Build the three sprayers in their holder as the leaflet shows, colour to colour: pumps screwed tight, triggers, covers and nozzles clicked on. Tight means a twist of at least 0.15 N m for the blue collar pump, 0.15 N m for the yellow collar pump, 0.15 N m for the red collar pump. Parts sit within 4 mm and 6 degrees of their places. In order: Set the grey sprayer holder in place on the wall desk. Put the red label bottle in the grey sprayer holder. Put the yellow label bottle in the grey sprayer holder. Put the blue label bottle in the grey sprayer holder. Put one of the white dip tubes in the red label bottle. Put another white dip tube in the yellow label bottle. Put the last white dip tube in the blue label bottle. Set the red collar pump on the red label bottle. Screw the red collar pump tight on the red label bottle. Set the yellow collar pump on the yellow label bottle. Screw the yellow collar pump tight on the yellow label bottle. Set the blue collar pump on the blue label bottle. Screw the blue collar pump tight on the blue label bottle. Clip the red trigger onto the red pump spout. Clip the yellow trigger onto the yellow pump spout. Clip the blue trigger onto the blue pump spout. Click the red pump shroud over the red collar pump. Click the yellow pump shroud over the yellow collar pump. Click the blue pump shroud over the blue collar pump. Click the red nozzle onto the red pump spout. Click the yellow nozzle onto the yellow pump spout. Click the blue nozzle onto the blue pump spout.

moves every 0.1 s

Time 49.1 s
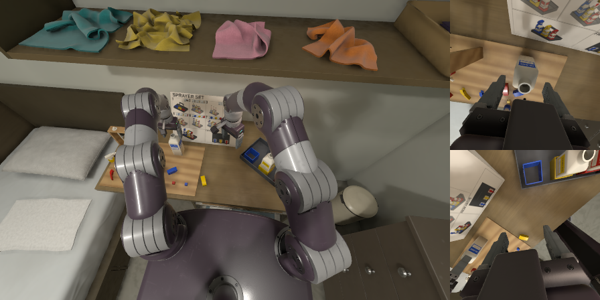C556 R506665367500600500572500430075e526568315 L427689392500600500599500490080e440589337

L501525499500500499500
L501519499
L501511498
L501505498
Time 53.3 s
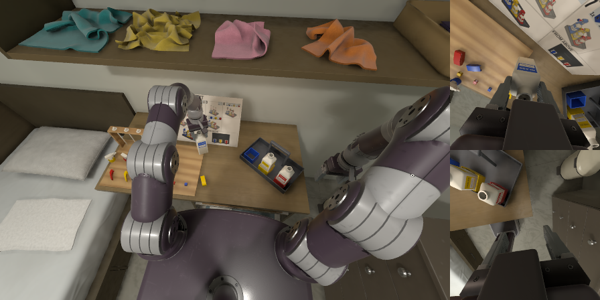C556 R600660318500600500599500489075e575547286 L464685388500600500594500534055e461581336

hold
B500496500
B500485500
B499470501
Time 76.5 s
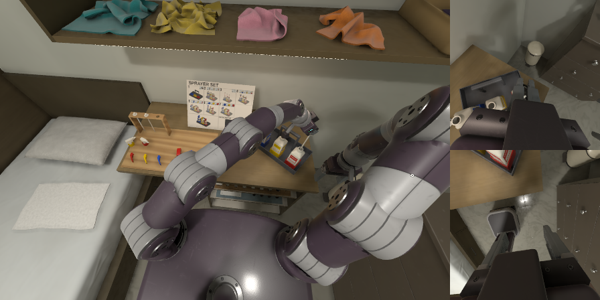C556 R600660318500600500599500489075e574547287 L597651373568571518526500403010e509593316

L499541499501499500500
L499541499
L498539499
L498529499
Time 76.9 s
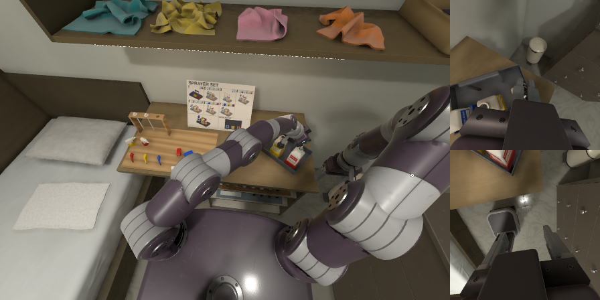C556 R600661318500600500599500489075e574547287 L597671373568571519527500404010e510606317

L498519499
L499510499
L499504498
hold
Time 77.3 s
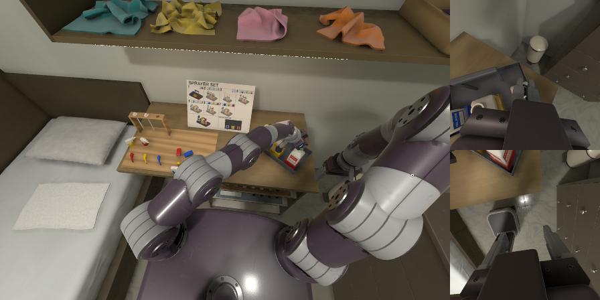C556 R600661318500600500599500489075e574547287 L597677373568571520527501404010e511611317

hold
hold
hold
L498501499499501500500
L499504498
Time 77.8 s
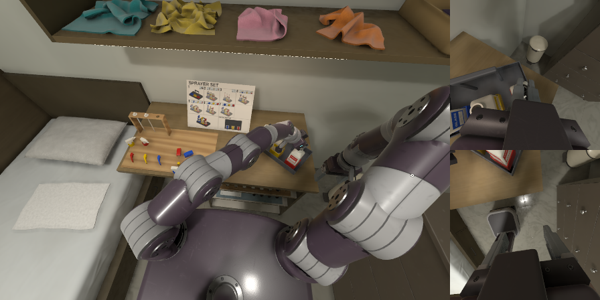C556 R600661318500600500599500489075e574547287 L597677373568571519527500404010e511611317

L499506499
L499506499
L498506499
L498505499
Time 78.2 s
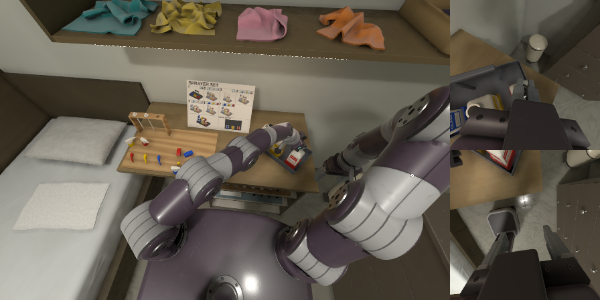C556 R600661318500600500599500489075e574547287 L597681372568571518526500403010e511614317

L498502499
hold
hold
hold
L499499499500500500520
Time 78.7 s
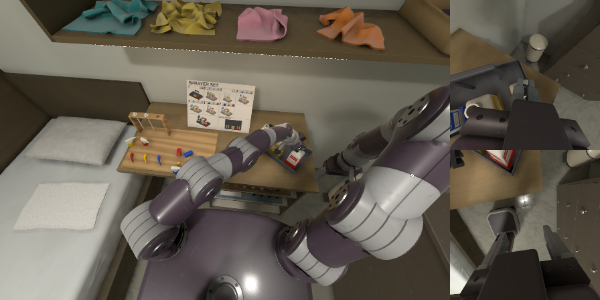C556 R600661318500600500599500489075e574547287 L597682372568571518526500403010e511615317

hold
hold
hold
R496499501501500500460 L498493498
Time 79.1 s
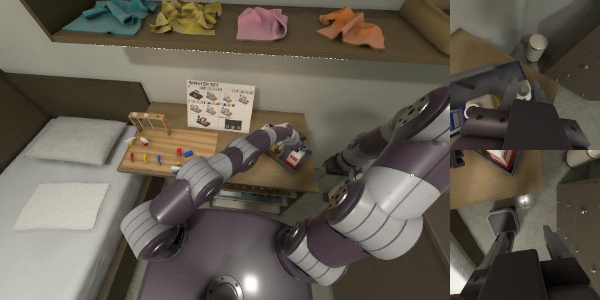C556 R600661318500600500599500489075e574547287 L597682373568571518526500403030e511615317

R492499504501500500460 L498484499
R488498508502500499475 L494479498499500500500
R484498512503500499500 L485480496497498502500
R482499514504500500500 L471482494495495503500
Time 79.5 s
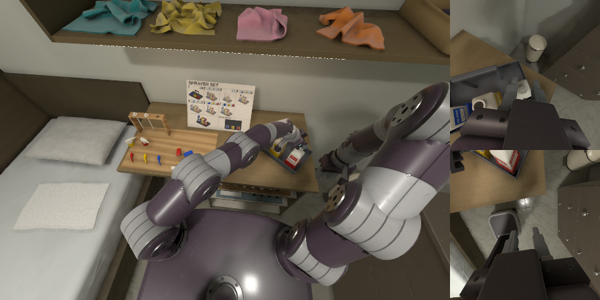C556 R595660322501600503599499489032e571546288 L595675372567572518528498404030e509606317

R481499514504500500500 L455485491493493504500
R481499514504500500500 L443487488491492506500
R481498514504500500500 L437490486490492507500
R482499514504500500500 L436492486490491507500
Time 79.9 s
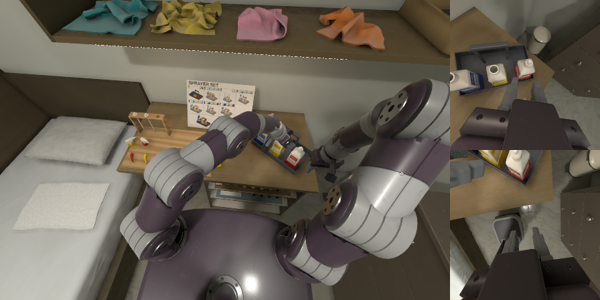C556 R587660329501600508599500489032e568546289 L572669368560578517539489409030e498587313

R482499514504500500500 L436494487490490507500
R482499514505500499500 L435496487490490507500
R482499514504500499500 L435496487491490507500
R482499514504500500500 L435496486491490507500
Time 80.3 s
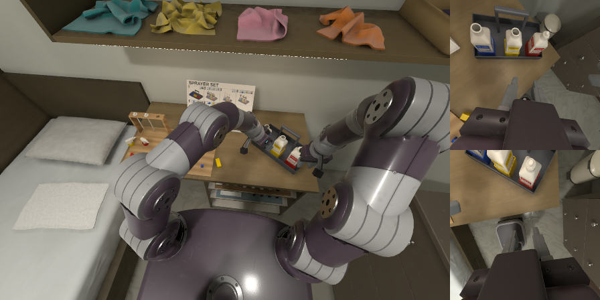C556 R581661334502599513599499489032e564546291 L548667363552584514552482417030e485573309

R482499514504500500500 L435497486491490507500
R482499514504500500500e495501502 L435498486492490508500e476476495
R481498514504500500500e491502504 L435498487492489508500
R482498515504499500500e491501504 L436497487492489508500
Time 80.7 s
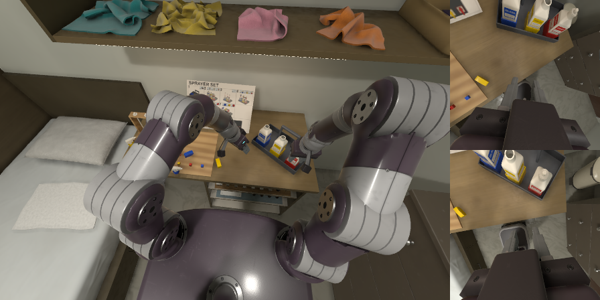C556 R572661342502598519599500489032e560547293 L517666356541591511568478430030e474563306

R482499514504499500500e491501505 L436497486493489508500
R482499514504500500500 L436497486493489508500
R482498514505500500500 L435497487493489508500
R482498514504500500500 L435498487494488508500
